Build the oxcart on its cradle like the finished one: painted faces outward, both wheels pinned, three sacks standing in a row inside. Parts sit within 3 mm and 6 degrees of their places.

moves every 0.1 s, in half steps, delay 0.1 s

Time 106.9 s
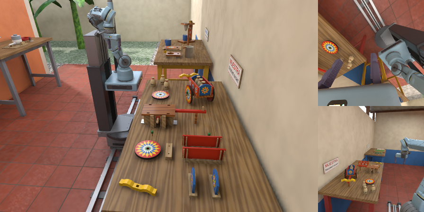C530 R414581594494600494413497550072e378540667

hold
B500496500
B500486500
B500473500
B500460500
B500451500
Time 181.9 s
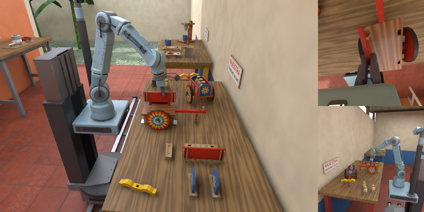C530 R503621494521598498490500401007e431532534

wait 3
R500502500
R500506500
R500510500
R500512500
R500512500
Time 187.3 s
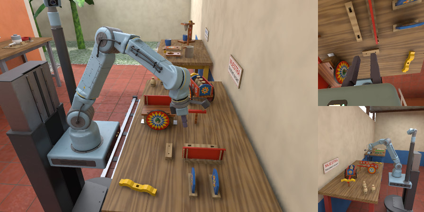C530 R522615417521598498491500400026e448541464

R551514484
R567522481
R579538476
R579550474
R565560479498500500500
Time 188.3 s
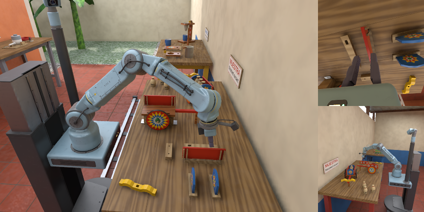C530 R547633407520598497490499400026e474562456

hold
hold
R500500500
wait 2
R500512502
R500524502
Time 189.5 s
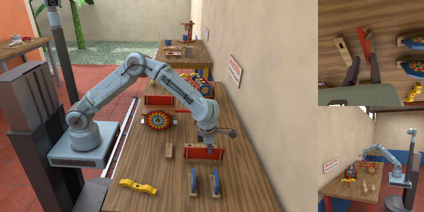C530 R548643408520598498491499400026e476564456

hold
hold
R500500500500500500474
hold
hold
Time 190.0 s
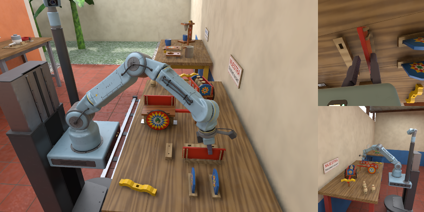C530 R548643408520598498491499400022e476565456

hold
hold
hold
hold
hold
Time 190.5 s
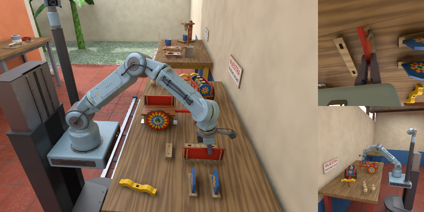C530 R548643408520598498491499400007e476565456

R500484498
R498466500
R494448506498492502500
R491438518496480504500
R478432539494460506500
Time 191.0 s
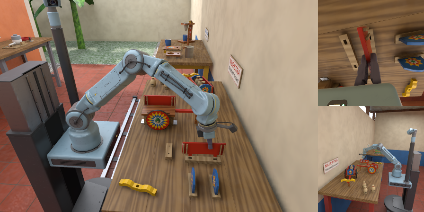C530 R547635409519598498496498400007e474562457

R465428558490440508500
R457434566488428511500
R457444568491424512500
R455452568493422512500
R453456568493422512500
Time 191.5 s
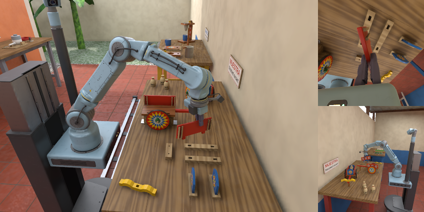C530 R536616428511599499561492421007e458548463

R455462568495422512500
R455466566497422512500
R453468566498422510500
R451470568498422510500
R453474566501422512500
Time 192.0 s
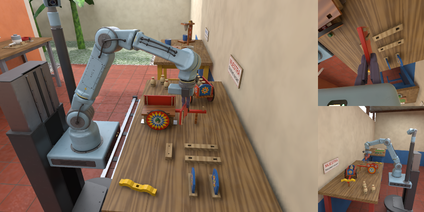C530 R524607444502600500597498476007e447541465

R453478564503422512500
R451482562504422510500
R449486561504422510500
R449492559506422510500
R449496559508422510500
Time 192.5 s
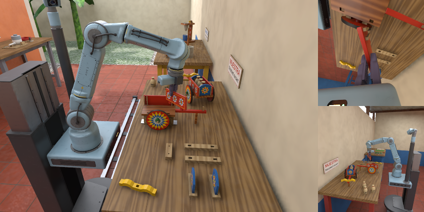C530 R511602462492600501587506549007e436536467

R447504555508424510500
R446514551510424510500
R442532543512426509500
R441546531512434509500
R451560514510450508500
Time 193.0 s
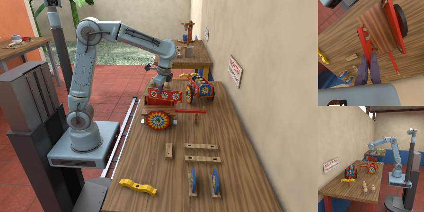C530 R496607476482598502532504595007e428533468

R464564500506468504500
R476550493504484502500
R486530493502492500500
R494516494
R498508498
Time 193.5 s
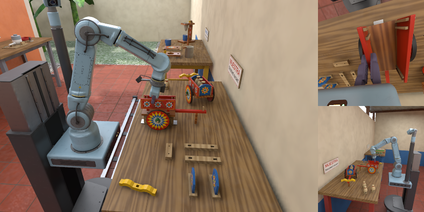C530 R488620476479598502509500600007e427532467

hold
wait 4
R500502500
R502504500
R502508500
R502510498500500498500
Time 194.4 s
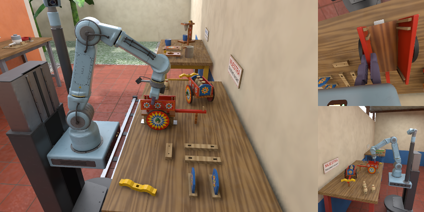C530 R488621475479598502510500600007e428533467

R500510498
R500508500
R500508500
R500508500
R500508500
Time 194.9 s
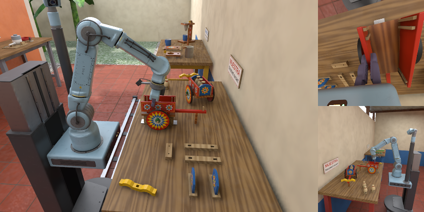C530 R488624475480598502510500600007e428533468

R500510500
hold
R500502500
hold
hold
R500500500500500500510
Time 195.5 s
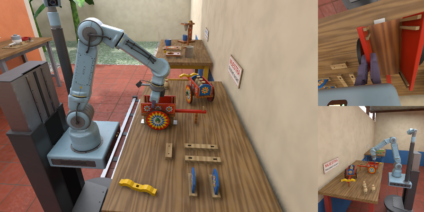C530 R488626475480598502510500600007e429533468

hold
hold
hold
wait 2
R504486502
R506468502
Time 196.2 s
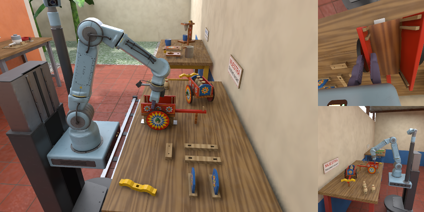C530 R488626475480598502510500600017e429533468

R510454494500496500500
R513450479500490500500
R522458453498476498500
R529470427496464498509
R538484406494454498500
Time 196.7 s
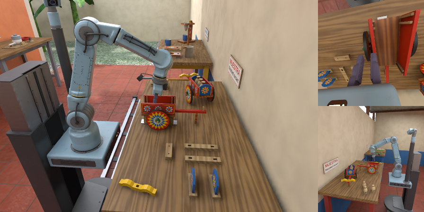C530 R493614468481598498496501600017e427533466

R541494394492448498500
R543500388492446500500
R543506388492444500500
R545512388490444502500
R543514390490446504500
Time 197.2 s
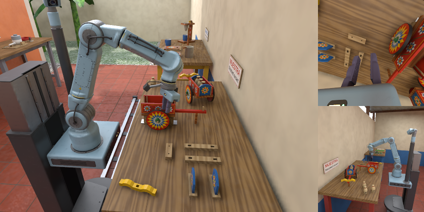C530 R502613441485598485453507588026e434535461

R545518390490446506500
R543522390490446506500
R543528390488446509500
R543532392488448509500
R543538394488450511500
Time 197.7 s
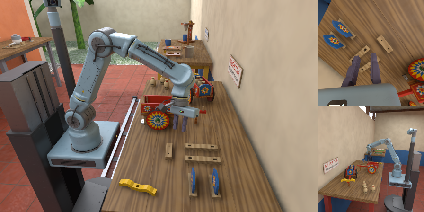C530 R514618411490595469416508553026e446541451

R541544398487452513500
R536552414488458511500
R527554433492468508500
R516546459494480504500
R509534484496490502500
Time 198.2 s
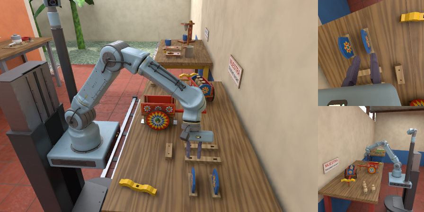C530 R523630386495590457401501515026e458551439

R504518496
R502508498
hold
hold
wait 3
R500514496500498500500
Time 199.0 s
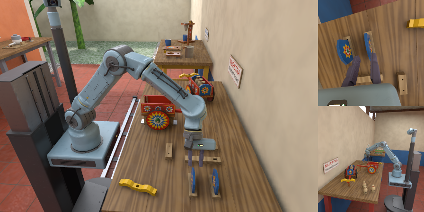C530 R524635383496590456401500510026e460554438

R502526490
R501534486
R499534484
R499530486
R504520490
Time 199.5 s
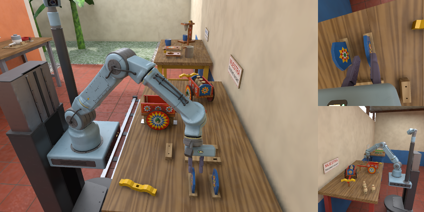C530 R524641380496590456400500509026e463556436

hold
R502502498
R500500500500500498474
R500500500
hold
